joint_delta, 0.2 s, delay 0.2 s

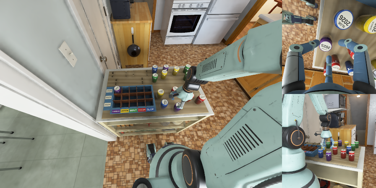R joints 11 5 134 4 33 1, 310 -61 129, 0 1 -100, 96 -27 0, 57, tips 0 -36 147, 32 18 147, -32 18 147. Torso joints 278. Base. Head -4 58. Camera 41 205 684, 53 -4 -85, -7 -100 0

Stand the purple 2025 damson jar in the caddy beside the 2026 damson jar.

R537498505500499463499t500499500i500500500m500500500 B500500500 E500499
